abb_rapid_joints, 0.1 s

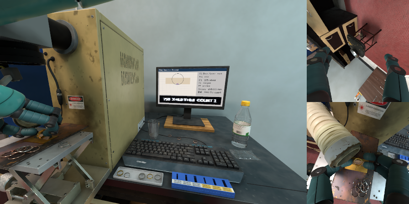R joints 115 14 -101 74 77 -91 -158, 546 3 945, 45 -46 -77, -53 -83 19, 23, tips 0 -20 130, 12 19 130, -12 19 131. L joints -48 15 -4 98 -25 20 -2, 94 322 613, 82 -8 -57, -41 60 -68, 126, tips 0 75 145, 12 -74 147, -12 -74 147. Torso joints 468. Base. Head -36 12. Camera 183 -55 1072, 79 -58 -21, -59 -81 0
T_ROB_R: MoveAbsJ [115.0,14.2,-101.1,73.9,77.5,-90.7,-157.5], vmax, fine, tool0;
T_ROB_R: g_MoveTo 22.5;
T_ROB_R: Set_thumb [0.0,-20.5,130.3];
T_ROB_R: Set_index [11.5,19.1,130.4];
T_ROB_R: Set_middle [-11.5,19.1,131.0];
T_ROB_L: MoveAbsJ [-48.2,14.8,-4.0,98.3,-24.7,20.3,-1.8], vmax, fine, tool0;
T_ROB_L: g_MoveTo 126.1;
T_ROB_L: Set_thumb [0.0,75.1,145.5];
T_ROB_L: Set_index [11.5,-74.0,146.6];
T_ROB_L: Set_middle [-11.5,-74.0,146.6];
Set_torso [468.3];
Set_base [0.0,0.0,0.0];
Set_head [-36.1,11.9];

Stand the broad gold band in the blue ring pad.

T_ROB_R: MoveAbsJ [115.0,14.2,-101.1,74.0,77.5,-90.7,-157.4], vmax, fine, tool0;
T_ROB_R: g_MoveTo 19.9;
T_ROB_R: Set_thumb [0.0,-17.6,129.5];
T_ROB_R: Set_index [11.5,17.2,130.3];
T_ROB_R: Set_middle [-11.5,16.5,130.6];
Set_base [0.0,0.1,0.0];
